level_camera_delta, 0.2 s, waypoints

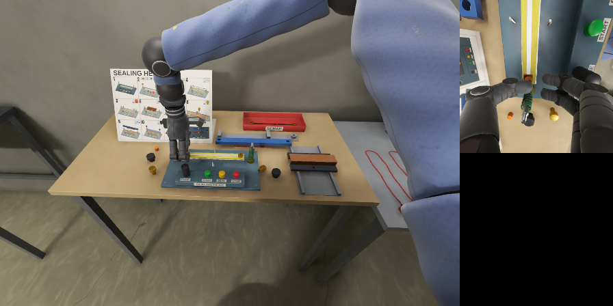R -171 516 540, -1 100 2, -5 2 -100, 14, tips 0 -18 157, 15 18 160, -15 19 160. Base. Head -4 43. Camera 574, 0 69 72, 100 0 0

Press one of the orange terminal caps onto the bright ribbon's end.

R500511498498500500518t500485511i500503500m500503500 B500500500
